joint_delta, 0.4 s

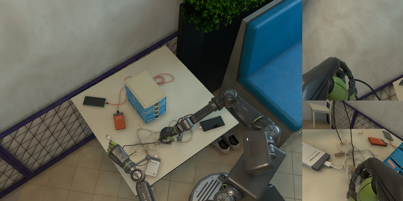R joints 77 23 -93 93 54 -47 65, 511 57 24, -12 29 -95, 92 39 1, 0, tips 18 38 107, 20 50 108, 7 45 63, -10 43 56, -22 42 51. L joints 73 66 -68 99 6 -25 76, 657 330 285, 81 -9 -58, -57 8 -82, 0, tips 18 -45 106, 18 -59 108, 7 -45 63, -10 -43 56, -22 -42 51. Torso joints 307. Base. Camera 83 658 1812, 33 -38 -86, -78 -63 -2

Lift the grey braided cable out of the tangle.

R500501500500501501499501t500509495i501491494m500499501r500500500l501499500 L567502462506589499438500t501490494i502510495m500500500r500500500l500500500 B500500500
